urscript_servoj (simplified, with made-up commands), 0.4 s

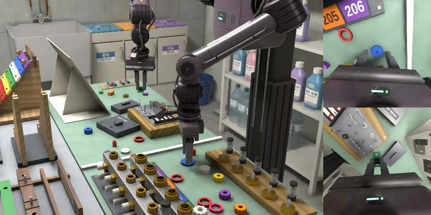R joints 100 30 -114 104 -70 4 -76, 448 -113 111, 0 0 -100, 86 -52 0, 16. L joints 98 54 -128 94 -58 3 -71, 470 334 30, 0 0 -100, -33 -94 0, 53. Torso joints 754. Base. Camera 981 1291 613, -38 -85 -37, -91 40 0
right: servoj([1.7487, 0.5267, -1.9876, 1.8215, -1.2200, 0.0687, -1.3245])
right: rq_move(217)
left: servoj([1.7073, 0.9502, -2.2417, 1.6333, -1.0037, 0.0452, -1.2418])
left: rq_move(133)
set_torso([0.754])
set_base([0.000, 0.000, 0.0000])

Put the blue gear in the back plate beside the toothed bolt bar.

right: servoj([1.7435, 0.2525, -2.0050, 1.6071, -1.1767, 0.1515, -1.7787])
right: rq_move(233)
left: servoj([1.7081, 0.9500, -2.2411, 1.6357, -1.0048, 0.0439, -1.2396])
